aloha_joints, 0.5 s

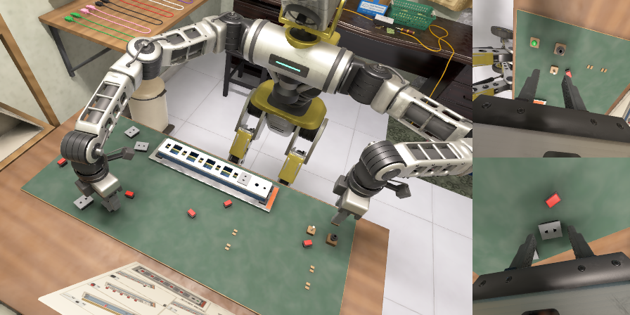R joints 92 23 -107 41 -76 82 26, 608 -258 52, -1 0 -100, 17 99 0, 56. L joints 97 69 -89 120 -84 95 -35, 370 285 133, 0 0 -100, 100 7 0, 40. Torso joints 321. Base. Camera 809 156 728, -59 -22 -78, -47 87 11
[1.701, 1.211, -1.553, 2.087, -1.461, 1.666, -0.618, 0.36, 1.612, 0.404, -1.865, 0.722, -1.332, 1.424, 0.461, 0.51, 0.321, 0.000, 0.000, 0.000]

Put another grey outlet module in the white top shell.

[1.700, 1.211, -1.554, 2.086, -1.465, 1.667, -0.618, 0.36, 1.596, 0.408, -1.866, 0.727, -1.337, 1.400, 0.471, 0.51, 0.321, 0.000, 0.000, 0.000]
